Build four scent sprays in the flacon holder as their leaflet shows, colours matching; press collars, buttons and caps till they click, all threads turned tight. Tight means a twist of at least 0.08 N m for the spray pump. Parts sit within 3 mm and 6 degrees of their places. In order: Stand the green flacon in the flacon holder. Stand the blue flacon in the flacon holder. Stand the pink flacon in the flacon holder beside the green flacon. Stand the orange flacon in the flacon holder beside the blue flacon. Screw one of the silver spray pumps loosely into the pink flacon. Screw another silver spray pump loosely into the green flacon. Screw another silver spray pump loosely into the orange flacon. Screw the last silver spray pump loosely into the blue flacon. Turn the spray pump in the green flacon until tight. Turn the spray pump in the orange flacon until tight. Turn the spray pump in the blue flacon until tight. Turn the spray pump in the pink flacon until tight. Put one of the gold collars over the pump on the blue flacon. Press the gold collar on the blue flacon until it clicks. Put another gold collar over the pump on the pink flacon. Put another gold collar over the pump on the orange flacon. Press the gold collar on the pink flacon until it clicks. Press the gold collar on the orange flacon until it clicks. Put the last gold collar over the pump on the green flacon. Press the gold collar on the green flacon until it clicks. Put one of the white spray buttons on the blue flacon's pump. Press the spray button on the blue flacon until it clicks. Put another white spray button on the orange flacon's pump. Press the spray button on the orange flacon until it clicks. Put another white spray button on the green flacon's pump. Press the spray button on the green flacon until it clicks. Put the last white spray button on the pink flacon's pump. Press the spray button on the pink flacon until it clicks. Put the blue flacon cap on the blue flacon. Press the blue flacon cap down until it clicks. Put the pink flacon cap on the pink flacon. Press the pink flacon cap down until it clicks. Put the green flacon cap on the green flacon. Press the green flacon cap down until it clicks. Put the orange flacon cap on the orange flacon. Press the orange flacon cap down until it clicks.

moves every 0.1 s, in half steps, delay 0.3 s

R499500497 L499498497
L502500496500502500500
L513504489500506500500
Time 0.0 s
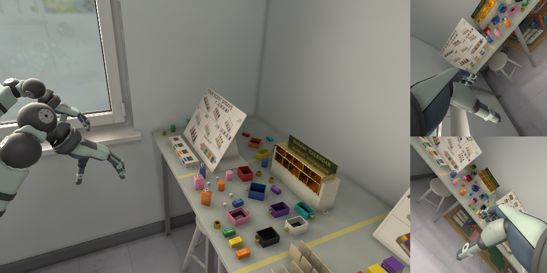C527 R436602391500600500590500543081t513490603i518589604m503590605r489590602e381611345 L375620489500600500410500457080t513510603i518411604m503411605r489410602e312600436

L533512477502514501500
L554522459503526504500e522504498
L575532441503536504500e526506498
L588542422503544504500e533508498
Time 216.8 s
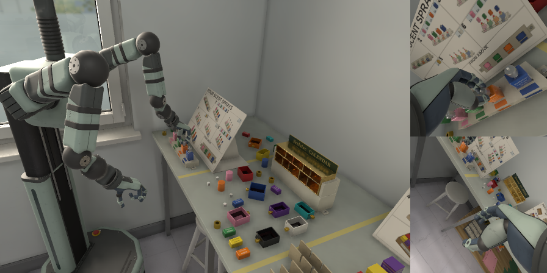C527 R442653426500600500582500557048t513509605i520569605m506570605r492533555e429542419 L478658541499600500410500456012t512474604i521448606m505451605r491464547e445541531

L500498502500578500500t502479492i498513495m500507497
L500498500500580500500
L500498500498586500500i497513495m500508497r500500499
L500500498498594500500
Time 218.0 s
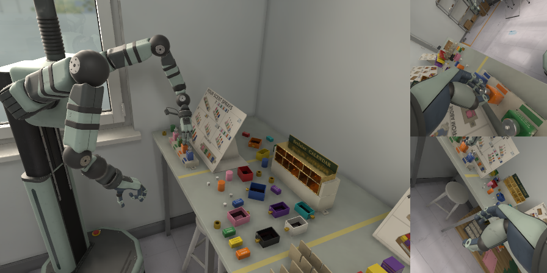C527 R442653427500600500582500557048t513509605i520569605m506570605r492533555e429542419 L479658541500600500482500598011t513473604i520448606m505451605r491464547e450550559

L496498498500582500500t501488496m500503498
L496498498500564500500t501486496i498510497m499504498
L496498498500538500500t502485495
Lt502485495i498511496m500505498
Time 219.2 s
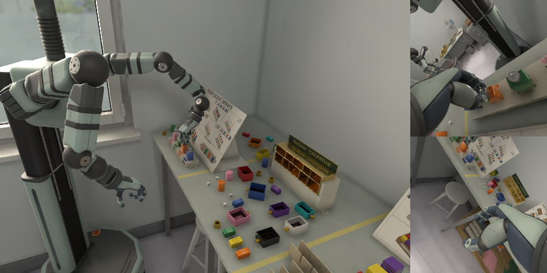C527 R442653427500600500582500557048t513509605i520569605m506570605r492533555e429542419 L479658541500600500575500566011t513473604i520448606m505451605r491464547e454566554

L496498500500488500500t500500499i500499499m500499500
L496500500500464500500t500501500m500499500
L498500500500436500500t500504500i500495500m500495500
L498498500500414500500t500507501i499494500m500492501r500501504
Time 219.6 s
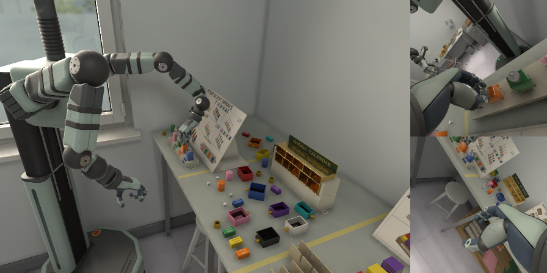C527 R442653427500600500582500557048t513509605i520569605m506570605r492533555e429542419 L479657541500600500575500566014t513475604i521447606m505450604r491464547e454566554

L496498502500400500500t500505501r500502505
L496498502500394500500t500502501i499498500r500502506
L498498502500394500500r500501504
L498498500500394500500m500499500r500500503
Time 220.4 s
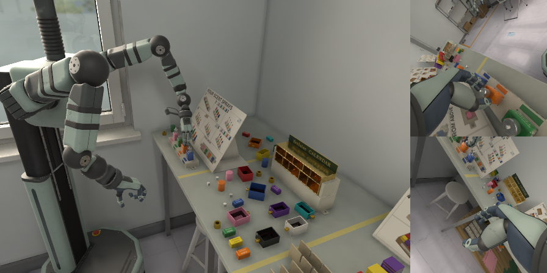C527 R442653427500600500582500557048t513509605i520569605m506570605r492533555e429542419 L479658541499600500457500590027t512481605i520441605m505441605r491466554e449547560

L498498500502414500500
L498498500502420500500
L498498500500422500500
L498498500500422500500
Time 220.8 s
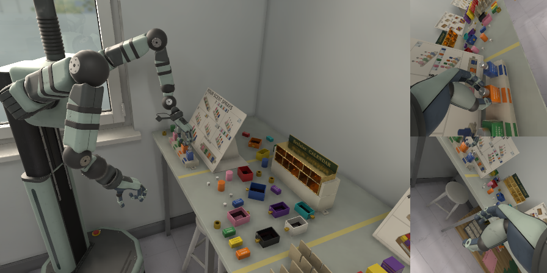C527 R442653427500600500582500557048t513509605i520569605m506570605r492533555e429542419 L478658541500600500408500539027t512481605i520441605m505441605r491466555e447541551

L500498500502418498500
L500498500502416498500
L500500502502408500500
L500500502500398500500
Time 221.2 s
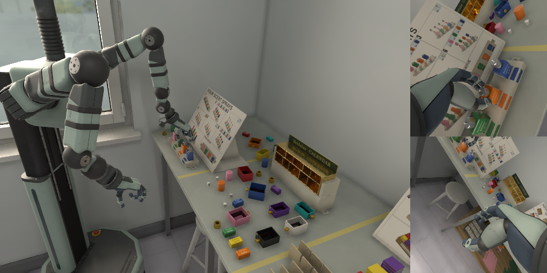C527 R442653427500600500582500557048t513509605i520569605m506570605r492533555e429542419 L478658541499600500401499484027t512481605i520441605m505441605r491466555e446541535

L498498502500394500500
L498498502502392500500
L498500502502394500500
L498500500500392500500
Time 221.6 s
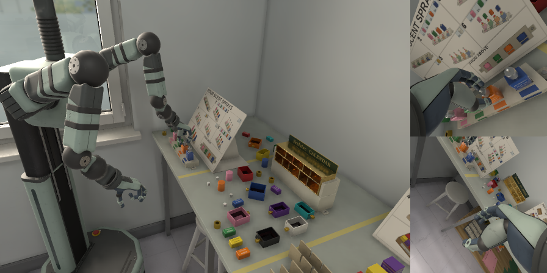C527 R442653426500600500582500557048t513509605i520569605m506570605r492533555e429542419 L478658540500600500427500432027t512481605i520441605m505441605r491466555e445544527

L498498502500404500500
L498500502500420500500
L496500502500448500500
L496500502500478500500
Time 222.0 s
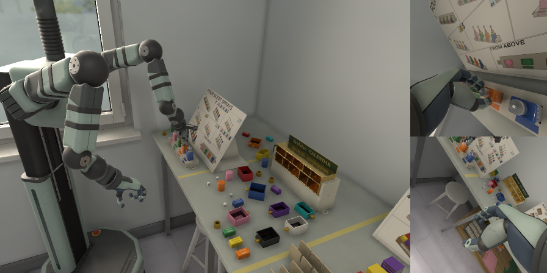C527 R442653426500600500582500557048t513509605i520569605m506570605r492533555e429542419 L479657540500600500505500400027t512481605i520441605m505441605r491466555e448553527

hold
L498498500
hold
L498498502500500500500
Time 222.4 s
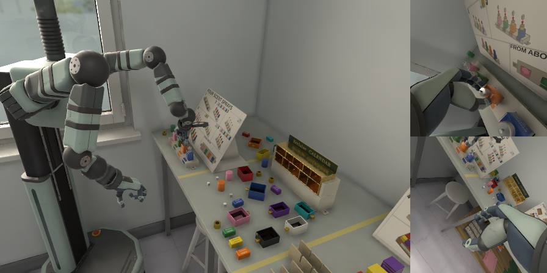C527 R443653427500600500582500557048t513509605i520569605m506570605r492533555e429542419 L479658540500600500536500407027t512481605i520441605m505441605r491466555e449556528

hold
hold
hold
hold
hold
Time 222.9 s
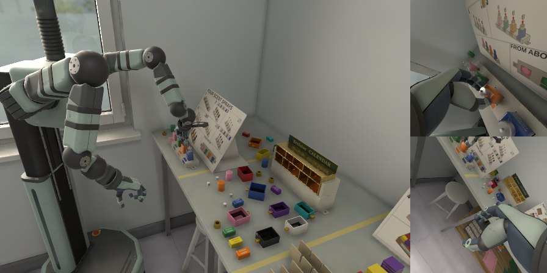C527 R442653427500600500582500557048t513509605i520569605m506570605r492533555e429542419 L478657540500600500535500406027t512481605i520441605m505441605r491466555e449556528

L500500502
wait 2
Lt500498499
L496500502500502500500t500494499i500504500m500504500
L496500504500504500500t500494500i500505500m500505500
L496500502i500505500m500505500
Lt500497500i500505500m500505500
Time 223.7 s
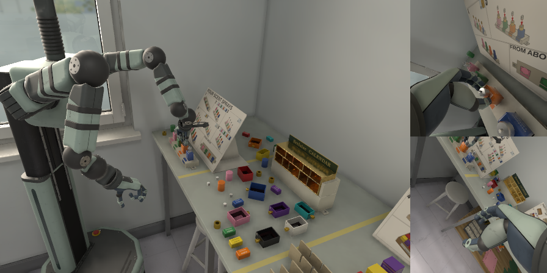C527 R442653427500600500582500557048t513509605i520569605m506570605r492533555e429542419 L479658540500600500535500406024t512478604i520442605m505442605r491466555e449557528

Lt500497499i500502500m500502500
Lt501489497i499505499m500505498r500500499
Lt502482493i498509497m500508496r500500497
L498498502500504500500t502479492i498511496m500510495
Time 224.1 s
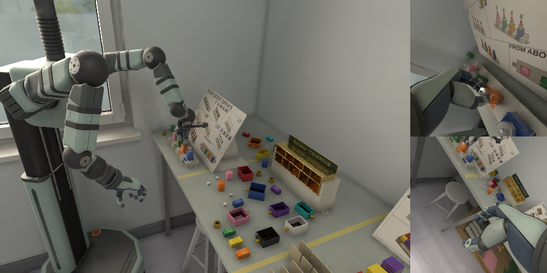C527 R442653427500600500582500557048t513509605i520569605m506570605r492533555e429542419 L479658540500600501534501406015t513474605i520447606m505447605r491466555e449556528

L498498502500524500500
L496498502500548500500i499512496m499510496r500500498
L496498502500572500500r500500498
L496498504498590500500i498511496r500500498
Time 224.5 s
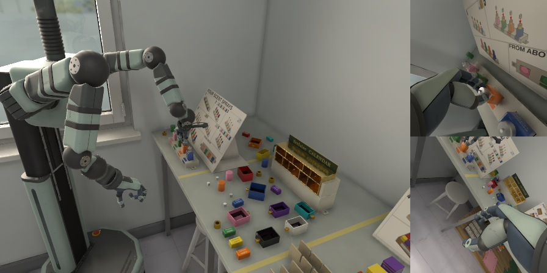C527 R443653427500600500582500557048t513509605i520569605m506570605r492533555e429542419 L479658540500600501527501404011t513472604i520448605m506448605r491466552e449555527

L496500502498596500500
L496500502500598500500r500499498
L498498502500598500500
L498498502498596500500
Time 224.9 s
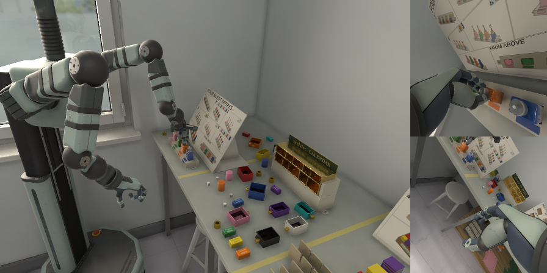C527 R442653426500600500582500557048t513509605i520569605m506570605r492533555e429542419 L478658541500600500468500405011t513472604i520448605m505449605r491466550e446548525

L498498502498596500500t502481493m500508496r500499498
L498498502498596498500
L498500502498590498500
L498498502498580500500t501482493i499510496
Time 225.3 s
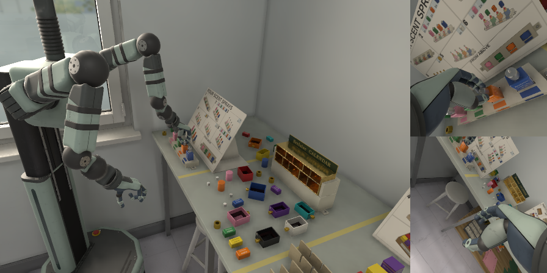C527 R442653426500600500582500557048t513509605i520569605m506570605r492533555e429542419 L478658541499600500414500449011t513472604i520448605m505449605r491465548e445543529

L500498502500576500500i499509497m500508497e509496578
L500498502500576500500i498510497
L500498500498578498500t501481492m500509496
L500498500498588500500
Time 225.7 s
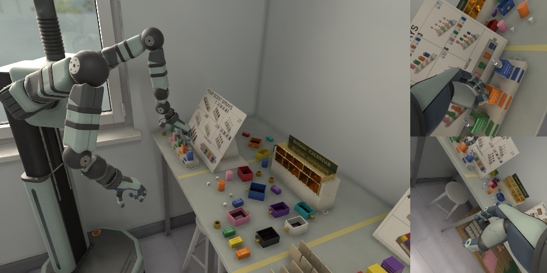C527 R442653427500600500582500557048t513509605i520569605m506570605r492533555e429542419 L478658541500600500400500507011t513472604i521448605m505449605r491464547e447540544

L502498500498596500500t501483493m500508496
L500498500498600500500t501484494
L500498500500600500500
L500498498500598498500
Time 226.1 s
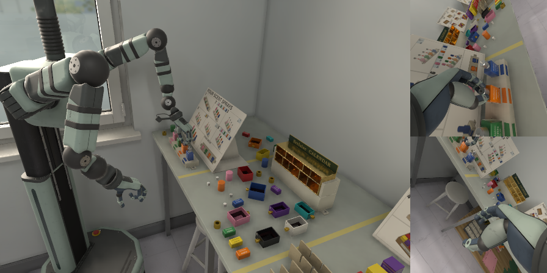C527 R442653427500600500582500557048t513509605i520569605m506570605r492533555e429542419 L479658541500600500417500556011t513472604i520447605m505449605r491464547e448542555

L498498498500598500500
L496498500500598500500t499489497i499508497m500503499
L496498498500600500500t496490497m500501500
L496498498500598500500t495488496i499510497m500501500
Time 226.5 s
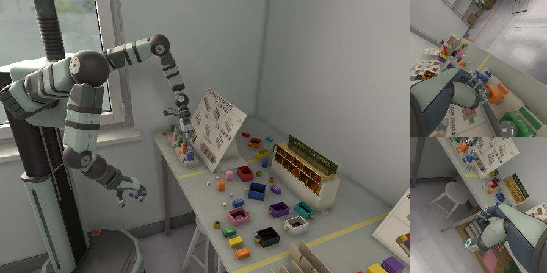C527 R443653427500600500582500557048t513509605i520569605m506570605r492533555e429542419 L479658541500600500483500599010t515472604i520447606m505451604r491464547e451551559

L496498498500596500500
L496500498500584502500t501494498m500502499
L494500503500566502500t503498500i499507498
L495500507502538500500t504497500m500501500
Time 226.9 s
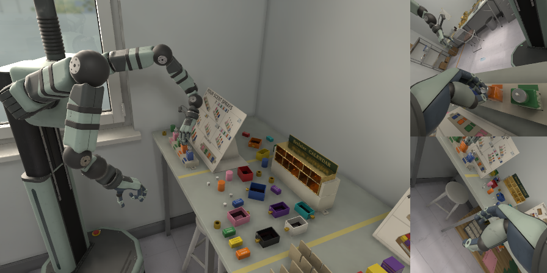C527 R443653427500600500582500557048t513509605i520569605m506570605r492533555e429542419 L479658541501600499552500585004t509467602i520447605m505452604r491464547e453562556

L495500508502512500500t503497499
Lt503499500i500505499m500499501
Lt502501500i500504499m500498501
Lt502502501i500504499m500498501r500500501
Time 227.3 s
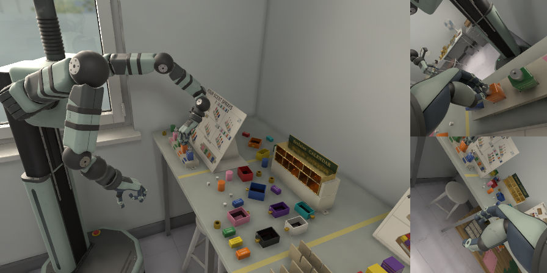C527 R442653426500600500582500557048t513509605i520569605m506570605r492533555e429542419 L479658540500600500577500564002t511465602i520448605m505454603r491464547e454567554

L495498508t502504501i500502499m500496501r500501502
Lt502509502i500498500m500492501r500502505
Lt502512502i500495500m500490501r500502507
L497498506500496500500t501511501i500495500
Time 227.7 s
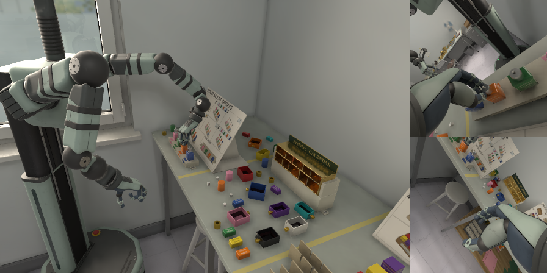C527 R442653426500600500582500557048t513509605i520569605m506570605r492533555e429542419 L479658540500600499577500564006t511468603i520447606m505451605r491465548e454567554

L496500502500478500500r500500504
L498502502500454500500t500503500
L496500504500432500500
L496498504500416500500
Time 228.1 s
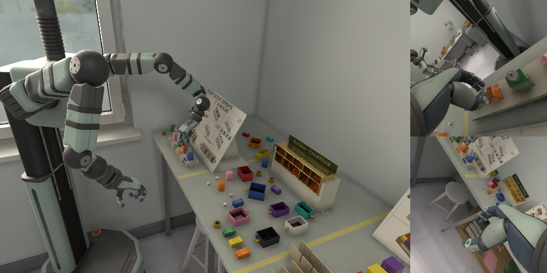C527 R443653427500600500582500557048t513509605i520569605m506570605r492533555e429542419 L479658541500600500572500569026t512480605i520441606m505442606r491467555e454566555

L496500504500406500500i500501500
L496500504500406500500
L496500504500420500500
L496498502500438500500
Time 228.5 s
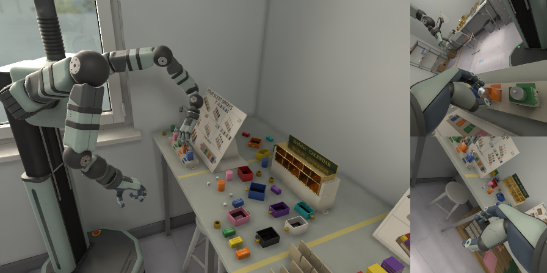C527 R442653427500600500582500557048t513509605i520569605m506570605r492533555e429542419 L479658542500600500532500595027t512481605i520440606m505441606r491466556e453560557

L496498500500464500500
L498498500500486500500
hold
hold
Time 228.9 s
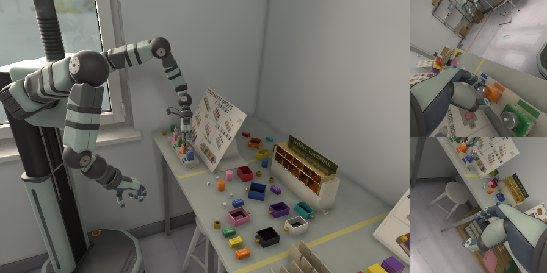C527 R442653427500600500582500557048t513509605i520569605m506570605r492533555e429542419 L479658542500600499478501597027t512481605i520441606m505441606r491466556e450551560

hold
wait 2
L498500498
hold
L498498498
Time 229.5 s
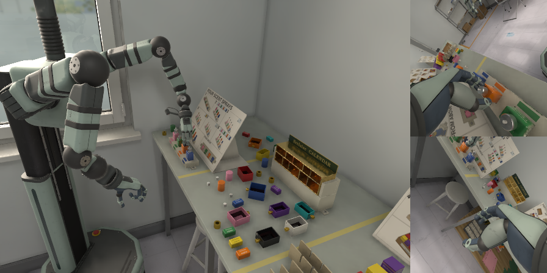C527 R442653427500600500582500557048t513509605i520569605m506570605r492533555e429542419 L479658542500600499477501597027t512481605i520441606m505441606r491466556e450551560

hold
hold
L500498496t500498500i500503500m500502500
L501498492500504500500t500494500i500507500m500505500
Lm500506500
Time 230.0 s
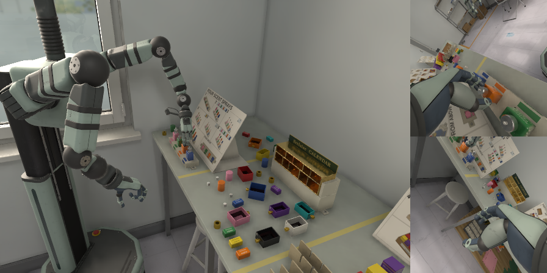C527 R442653427500600500582500557048t513509605i520569605m506570605r492533555e429542419 L479658542500600499477501597027t512481605i520441606m505441606r491466556e450551560

L498500496t500494500i500507500m500506500
Lt500495500m500505500
Lt500499499i500503499m500501499
Lt502483494i498509496m500507496r500500499
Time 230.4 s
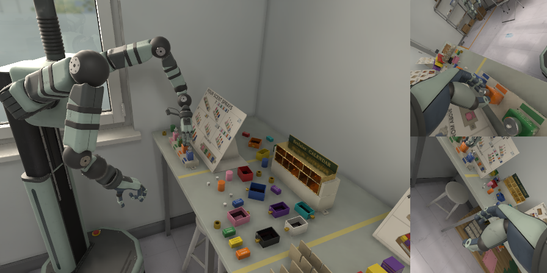C527 R442653427500600500582500557048t513509605i520569605m506570605r492533555e429542419 L479658541500600499479500598015t512475605i520448606m505447606r491466556e451551559

L498498500500502500500t504469486i497516493m500513493r500500497
L498498500500518498500t506462478i496520490m499517490
L498498500500536498500t506462477i496521490m499518490
L498498500500552500500t505467483i495519492m498516492r500500498
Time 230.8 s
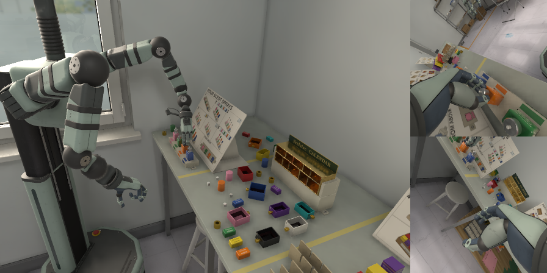C527 R442653427500600500582500557048t513509605i520569605m506570605r492533555e429542419 L479658541499600499479500598010t512473604i520450605m505450604r491466554e451551559

L498498500500566500500t503469484i496519492r500500498
L498498500500572500500t501473487i495517493m500514493r500500498
L496498498500572500500t498480491i492510495m500511495r500500498
L496500498502572500500t496484494i492510496m499509496r500499498
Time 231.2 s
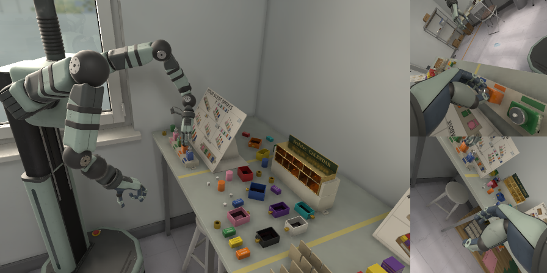C527 R442653427500600500582500557048t513509605i520569605m506570605r492533555e429542419 L479658541500600499507501600007t516471604i525452605m505449605r491466552e451554558

L496500500502570500500t494486495i493512496m499507497r500499498
L496498500500560500500t492488496i495512496m500505498r500499498
L496498500500546500500t494490496i496511496m501502499r500499498
L496498500500526500500t494492497i497513496m501499500
